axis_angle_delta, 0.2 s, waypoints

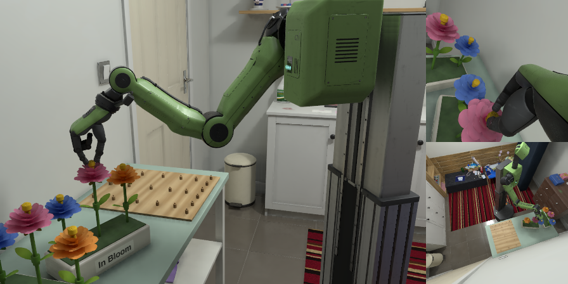R 646 -118 301, -3 -3 -100, 99 16 -3, 4, tips 16 33 124, 15 60 126, 6 44 71, -10 40 63. Base. Camera 544 871 643, -21 -93 -30, -97 22 -1

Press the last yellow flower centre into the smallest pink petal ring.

position: 0.0 0.0 -0.1; gripper: 0.8; thumb: 0.0 -0.4 0.0; index: 0.0 0.3 -0.1; middle: 0.0 0.0 0.0; ring: 0.0 0.0 0.0
base: 0.0 0.0 0.0
